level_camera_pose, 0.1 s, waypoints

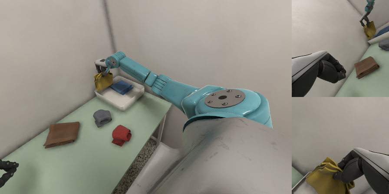R -298 372 611, -34 91 23, -76 -41 50, 4, tips 15 29 125, 21 49 125, 8 49 126. L -436 405 83, -26 85 46, 41 52 -74, 0, tips 14 -41 124, 21 -51 126, 4 -50 125. Base. Head -52 44. Camera 1368, 0 69 72, 100 0 0
R425593403466591523424459550004t500500500i500500500m500500500 L391601271474585546541552426000t500500500i500500500m500500500 B500500500 E500500

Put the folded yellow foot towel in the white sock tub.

R424600404467591523423459550000t503537484i498478489m497489494 L391601271475585546541552425000t502498500i500502499m500501499 E501500
